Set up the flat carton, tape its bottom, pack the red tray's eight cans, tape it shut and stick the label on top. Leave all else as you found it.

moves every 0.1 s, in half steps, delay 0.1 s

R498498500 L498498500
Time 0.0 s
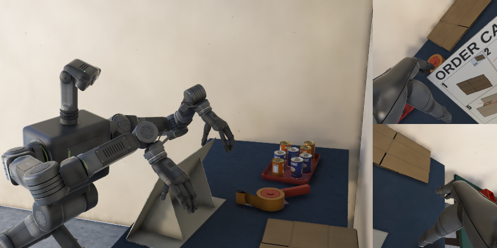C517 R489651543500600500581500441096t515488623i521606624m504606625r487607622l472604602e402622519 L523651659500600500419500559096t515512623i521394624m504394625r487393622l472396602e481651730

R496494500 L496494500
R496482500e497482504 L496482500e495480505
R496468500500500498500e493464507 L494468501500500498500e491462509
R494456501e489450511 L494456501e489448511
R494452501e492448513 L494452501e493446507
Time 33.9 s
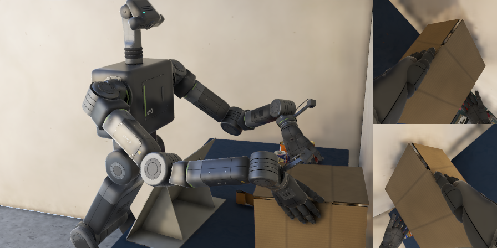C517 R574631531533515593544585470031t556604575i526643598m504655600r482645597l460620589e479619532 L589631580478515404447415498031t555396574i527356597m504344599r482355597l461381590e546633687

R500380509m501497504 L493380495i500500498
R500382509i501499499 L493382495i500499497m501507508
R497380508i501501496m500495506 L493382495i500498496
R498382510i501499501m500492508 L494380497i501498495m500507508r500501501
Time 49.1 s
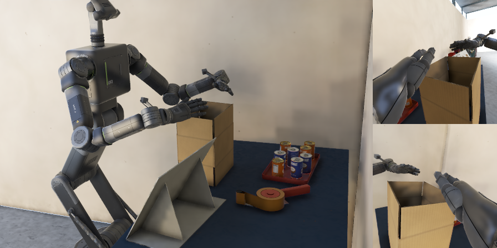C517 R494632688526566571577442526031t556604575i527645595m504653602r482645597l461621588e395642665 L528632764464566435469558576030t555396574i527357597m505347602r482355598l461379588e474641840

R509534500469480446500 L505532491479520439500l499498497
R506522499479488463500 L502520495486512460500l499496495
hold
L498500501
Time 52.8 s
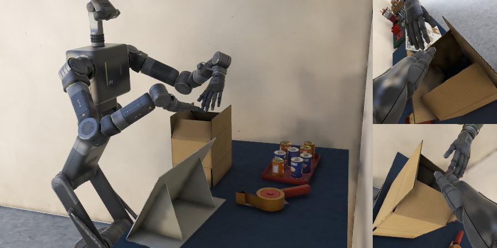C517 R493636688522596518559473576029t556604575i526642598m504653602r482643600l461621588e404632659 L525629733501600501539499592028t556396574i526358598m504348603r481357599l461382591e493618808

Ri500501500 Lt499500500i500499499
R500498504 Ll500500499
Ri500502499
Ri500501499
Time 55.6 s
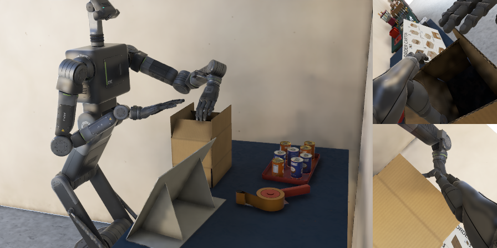C517 R478642716577563486564424508030t556604575i527644597m504653602r483645598l461621588e356662710 L516639715500600500540500592096t515537606i521370607m504370608r487369604l469375584e492615798

R504514500498500495500 L501582502
R505518502498502495500 L502576504
R504524500 L500564504t500499501i500501501
R506534499 L500546504m500500501
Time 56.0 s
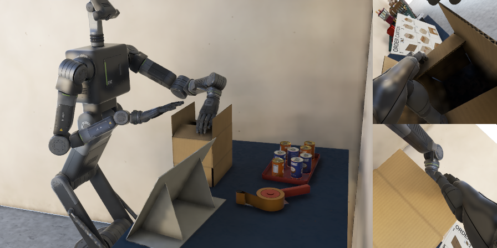C517 R479645716579559485561421509030t556604575i527644597m504653602r483645598l461621588e353661713 L516652715500600499540501592096t515537606i521370606m504369607r487369604l469375584e489621799

R509540496501498502500 Lm500501502
R524530489501498508500
R539514480506498517500 Lm500503503
R551512477513496534500l500498502 L502504504t500501499
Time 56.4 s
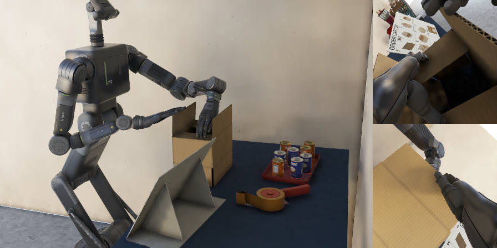C517 R481651715578561485562422510030t556604575i527644596m504653602r483645598l461623586e353662713 L516656715500600498540502592096t515535607i521371607m504368607r487369604l469375584e488624799

R553514476520494548500l499500499 L502492504
R542520481520496548500i500499502 L503450503t501502499m502504504
R530524489516498539500i500498502 L503406503t502502499m502504503
R521534493514498535500i500498502l499499499 L502370505m501501500
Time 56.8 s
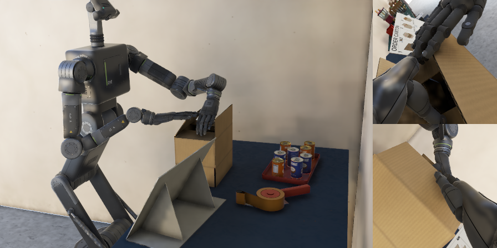C517 R489653711561579495579439504032t556604575i527645595m505657598r483645598l460624585e370662699 L517650715500600500539500592096t515536606i521371607m504371610r487369604l469375584e489622799

R516550493516498541500i500499501m499495508l500497502 L496360511t501500500m500499498
R513558494516500541500i500497504m500497504l500497502 L512388541t500499500i501499499m499498498
R507558497516500535500l499499499 L528426571
R504546500512500526500i500497503l499500497 L520470603
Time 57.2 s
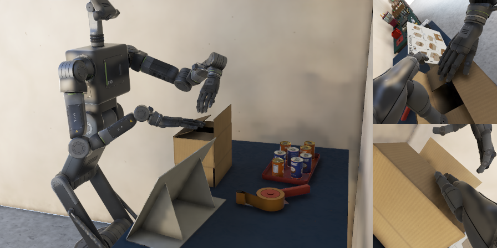C517 R492661710542591502591458500031t556604575i527644596m504654601r483645597l461622586e380661695 L519627720500600500539500592096t516537606i521370607m504370608r487369604l469375584e494612799

R501524502507500515500l499501496 L501506618
L485530627e491544616
R496506502l500501500 L480536630
Rl500501500 L479542624
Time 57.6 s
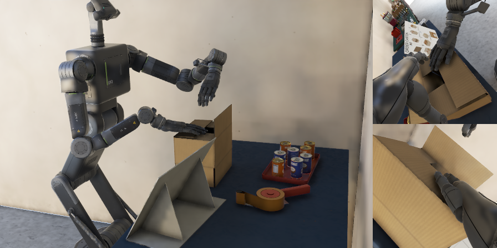C517 R493665710536593506593464499031t556604575i526644595m504654601r483646597l460623582e382661695 L519629743501600500539500592096t516536606i521370607m504370608r487369604l469375584e495616817

R496506502500500504500i501497504r499499500l500500502 L482552616
Ri501496504l501499502 L487572583
Ri501496505 L491592548
R497506499r500499501 L496594520
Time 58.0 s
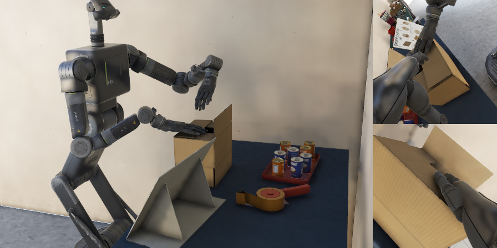C517 R492666710536593506593464498031t556604575i527644596m504654601r482646596l460624584e382661695 L516641763500600500540500592096t516536606i521370607m504370608r487369604l469375584e488624838

R496500500m500498502 L498578505
R486466504495500494500i500496504 L499548498
R482422508490498483500i500496504r500499502 L499522498
R507396510493498484500i500499501r500500501
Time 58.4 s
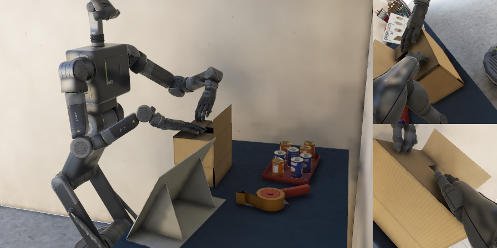C517 R491662711538592504592462499028t556604575i527641600m505653603r482645597l460623585e382661695 L516654765500600499540501592096t516536606i521370607m504368606r487369604l469375584e483630842

R548396509498496496500i500503497m500501499e598474473
R587406507505496511500e647446451 Lm501504503
R605418505509494520500e660414427 L501506497
R608442497513498529500e651396432 Lm502505504
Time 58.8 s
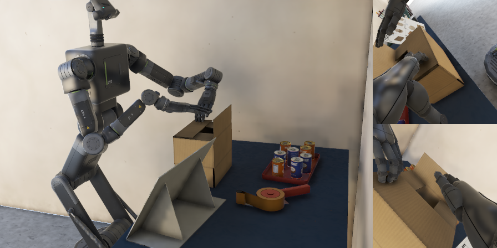C517 R502642713539592505592461501030t556604575i527643598m505653602r482645598l461623585e397656690 L516654765500600498539502592096t516536606i521370606m503367606r487369604l469375584e483630842

R595468488516500536500e627392447
R560486488513502529500e578426473 Lm501506504
Re533468490 Lm500506504
R500498500 Lm500507505
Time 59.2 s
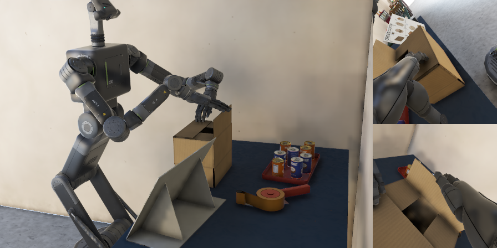C517 R518637712519597513598481499030t556604575i527643597m505653602r482645598l461623585e422637680 L516654765500600498540502592096t516536606i521370607m505367606r487369604l469375584e483630842

hold
Lm500507505
R500508500
R505528502500496500500
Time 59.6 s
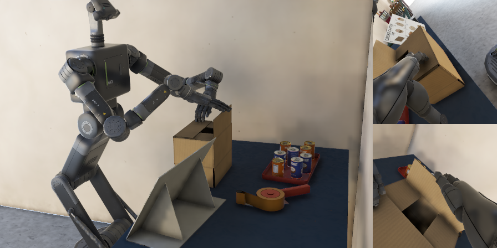C517 R517637712520597513598480499030t556604575i527643597m505653602r482645598l461623585e423636679 L516654764500600497540502592096t516536606i521370607m504368607r487369604l469375584e483630842

R499538507500494500500 Lm500507505
R483530510500496496500 Lm500508505
R466518513499498492500
R453518517498498495500
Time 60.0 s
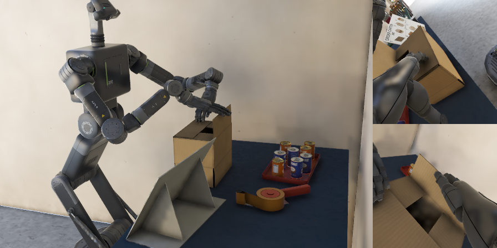C517 R516642713521597514598478501031t556604575i527645595m505653602r482645598l461623585e420639680 L516654764500600497540503592096t516536606i521370607m504368608r487369604l469375584e483630842

R447526518496498491500
R447540518493498485500i500497504l499499501 Lm499508504
R447552518492498482500i501496505
R447560518494498487500r500499500 Lm497508504
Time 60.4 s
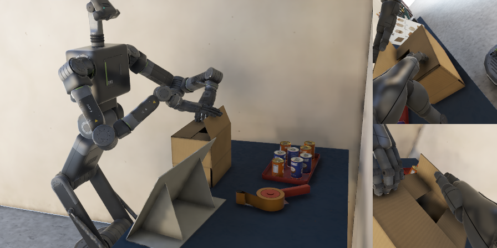C517 R508647717531595510595469503032t556604575i526647593m505653602r482645597l460624584e410646680 L515654764499600497540503592096t516536606i521370607m506369608r487369604l469375584e483630842

R452564515498498495500l500498502
R466564511i501495506 Lm497508504
R475564507i501494506
R480564505501500506500i501494507l499499501 Lm498508504
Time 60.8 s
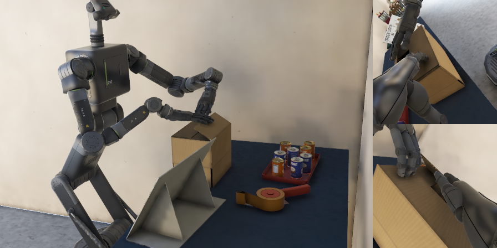C517 R500657720536593509593463505031t556604575i527646594m505653602r482644597l461622585e397653681 L515654764500600497540502592096t516536606i521370607m504369608r487369604l469375584e483630842

R484554503i500494507
R492534501r500501500 Lm498508504
Rm500499502r500501500
Ri499496504r500499502
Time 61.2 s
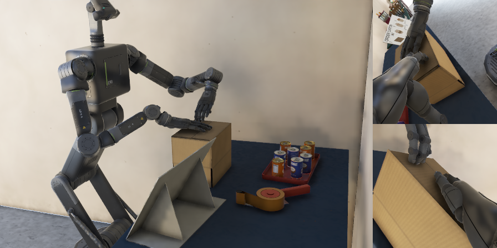C517 R498665720535593508593464505030t556604575i528643597m504655600r482647595l460622585e391655682 L515654764500600497540502591096t516536606i521370607m504369608r487369604l469375584e483630842

Rm500498503
R499502498m500499501r500499501
R510462493m500498502 L502506504505496498500
R522412490501500502500m500498502 L501502506505494498500
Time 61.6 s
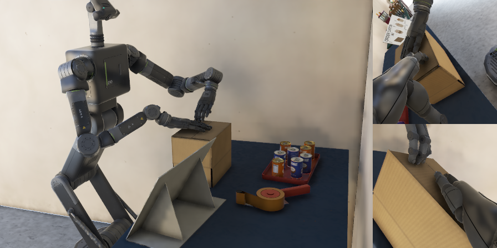C517 R498665720535593509593464505030t556604575i527642598m504654601r482646596l460622586e391655683 L515654764500600497540502592096t516536606i521370607m504369608r487369604l469375584e483630842

R526372488502500504500r500498502l500501500 L501472506506494499500m499509504
R518366492504502509500i499498502m500503496r500499501l500501499 L501432506m499508504
R509374496505502511500i500501499 L501392502
R502392499503500512500i500504496 L498372501m500501501
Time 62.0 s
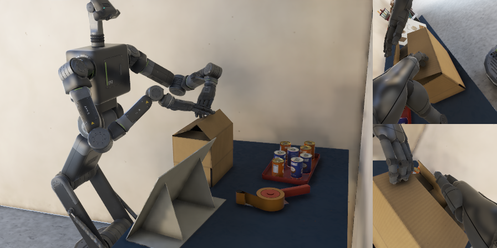C517 R502641718532594510595468504026t556604575i526639601m504650606r482644598l460622586e405649680 L516646766500600499538501593096t516536606i521370607m503377611r487369604l469375584e484628843

R496410500503500512500l501499501 L495360498m501495497
R494426501504500509500l500502497 L495364498m501493496e542426485
R496452500502502505500 L496406500m501494497e530438498
L498458501
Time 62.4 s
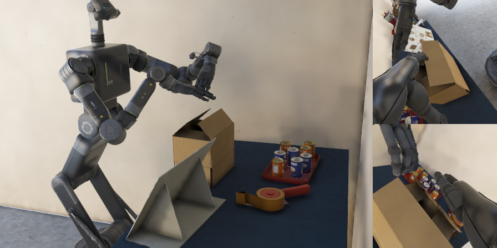C517 R502625719525596512597474503028t556604575i527643597m504651606r482645598l461620589e419640679 L516620766501600500538500593096t516536606i521370607m503372609r487369604l469375584e492617839

hold
hold
L497498499
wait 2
L495498498
hold
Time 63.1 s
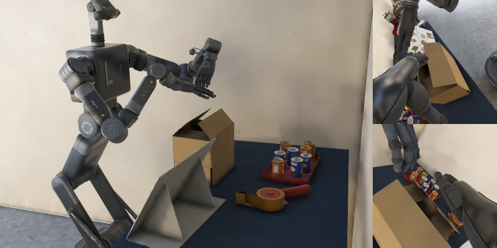C517 R502624719524596512597475502028t556604575i527643597m504651606r482645598l461620589e421638679 L516618766500600500537500593096t516536606i521370607m504370608r487369604l469375584e493613840

R497498497 L497498497
hold
hold
hold
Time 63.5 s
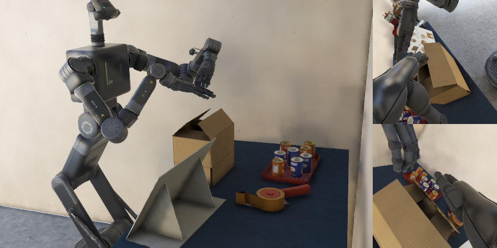C517 R502624719524596512597475502028t556604575i527643597m504651606r482645598l461620589e420638679 L515618766500600500537500593096t516536606i521370607m504370608r487369604l469375584e494613839

B501500498
B503502492
B507505482
B512507471
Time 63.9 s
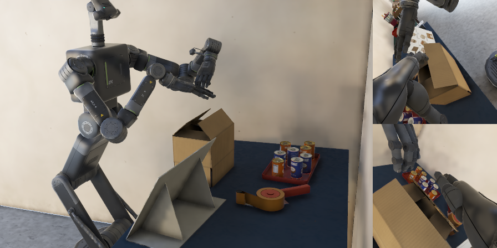C517 R501624717525596511597475501028t556604575i527643597m504651606r482645598l461620589e420638679 L516618764500600500539500592096t516536606i521370607m504370608r487369604l469375584e495613839

B516509461
B520511453
B523513444
B526514437
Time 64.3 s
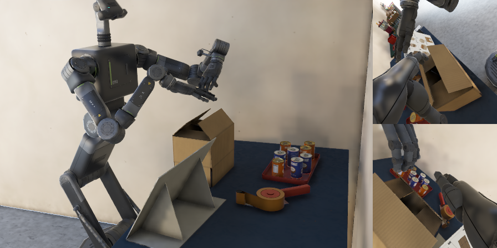C517 R503624705526596508596475489028t556604575i527643597m504651606r482645598l461620589e418638677 L523618750500600500550500587096t516536606i521370607m504370608r487369604l469375584e509613828

B529516429
B531517425
B532517421
B533517420
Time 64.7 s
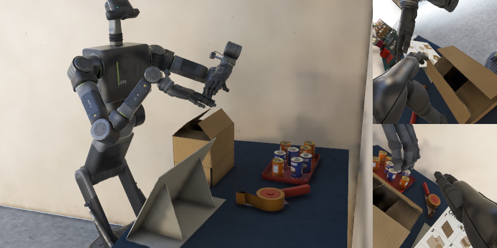C517 R501624684527596503592475469028t556604575i527643597m504651606r482645598l461620589e412638675 L530618724500600500567500574096t516536606i521370607m504370608r487369604l469375584e532613804

B534518418
B534518418
B534518419
B533517422
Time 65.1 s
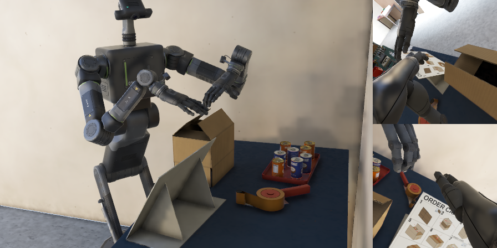C517 R494624661527596496582475448028t556604575i527643597m504651606r482645598l461620589e405638674 L532618693500600500583500556096t516536606i521370607m504370608r487369604l469375584e552613771

B530516427
B528515431
B525514438
B522512447
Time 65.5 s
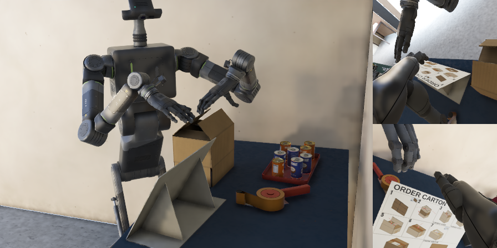C517 R483624643526596491569475432028t556604575i527643597m504651606r482645598l461620589e399638674 L527618666500600500593500537096t516536606i521370607m504370608r487369604l469375584e564613737

L497496503 B518510456
B515508464
B510506474
B506504485
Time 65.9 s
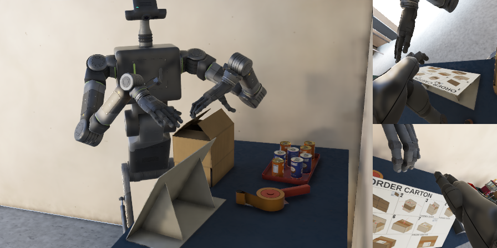C517 R475624634524596488560475424028t556604575i527643597m504651606r482645598l461620589e395638675 L521618651500600500597500526096t516536606i521370607m504370608r487369604l469375584e567613714

hold
hold
hold
hold
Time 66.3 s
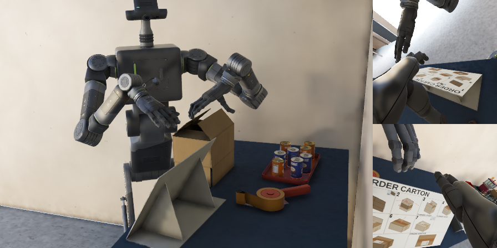C517 R474624633524596487559475423028t556604575i527643597m504651606r482645598l461620589e394638675 L520618649500600500597500524096t516536606i521370607m504370608r487369604l469375584e567613710

hold
hold
hold
hold
